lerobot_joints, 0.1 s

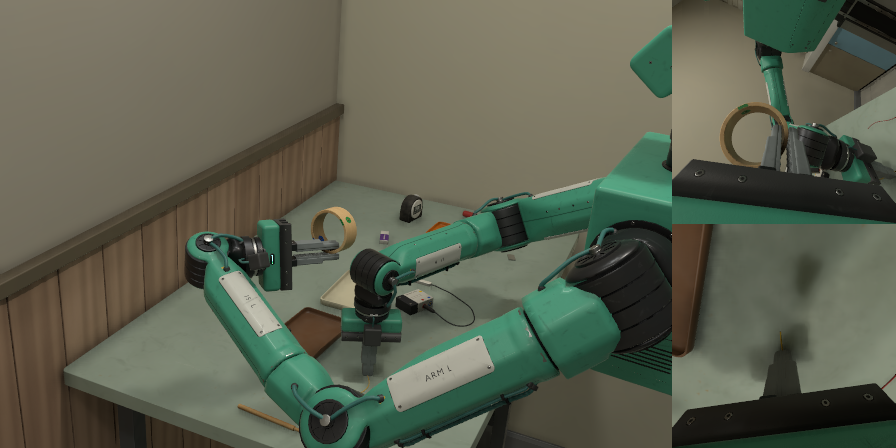R joints 59 16 -80 91 -121 91 130, 535 9 12, 0 -1 -100, -84 -54 0, 0. L joints 50 24 -33 74 -42 109 -149, 562 129 301, -67 -75 -1, -14 14 -98, 8. Torso joints 687. Camera -55 1201 891, 45 -80 -40, -86 -51 5
{"right_j1.pos": 58.6, "right_j2.pos": 15.6, "right_j3.pos": -80.4, "right_j4.pos": 91.3, "right_j5.pos": -120.5, "right_j6.pos": 91.2, "right_j7.pos": 130.2, "right_grip.pos": 0, "left_j1.pos": 49.7, "left_j2.pos": 24.5, "left_j3.pos": -32.6, "left_j4.pos": 74.2, "left_j5.pos": -41.9, "left_j6.pos": 108.5, "left_j7.pos": -149.3, "left_grip.pos": 7, "t1.pos": 687.5}

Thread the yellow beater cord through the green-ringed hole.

{"right_j1.pos": 58.6, "right_j2.pos": 15.6, "right_j3.pos": -80.5, "right_j4.pos": 91.2, "right_j5.pos": -120.5, "right_j6.pos": 91.1, "right_j7.pos": 130.1, "right_grip.pos": 0, "left_j1.pos": 49.8, "left_j2.pos": 24.4, "left_j3.pos": -32.6, "left_j4.pos": 74.1, "left_j5.pos": -41.9, "left_j6.pos": 108.6, "left_j7.pos": -149.3, "left_grip.pos": 0, "t1.pos": 687.3}
